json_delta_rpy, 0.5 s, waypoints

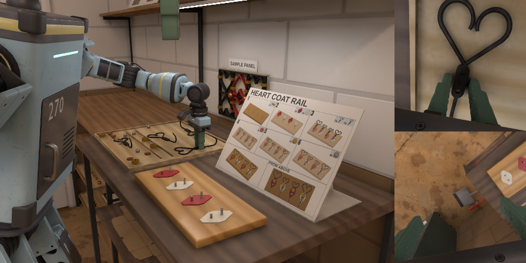R 380 -336 458, 0 0 -100, 0 100 0, 110. L 444 430 23, 0 0 -100, -39 92 0, 25. Base. Camera 398 -835 457, 3 96 -29, 100 -4 -2

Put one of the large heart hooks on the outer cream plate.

{"right": {"position": {"x": -0.1, "y": 0.0, "z": 0.2}}, "left": {"position": {"x": -2.0, "y": -13.5, "z": 9.0}, "rotation": {"roll": 0.0, "pitch": 0.0, "yaw": -0.8}, "grip": 0.08}, "base": {"forward": -0.1, "left": -0.1, "turn_left": 0.0}}
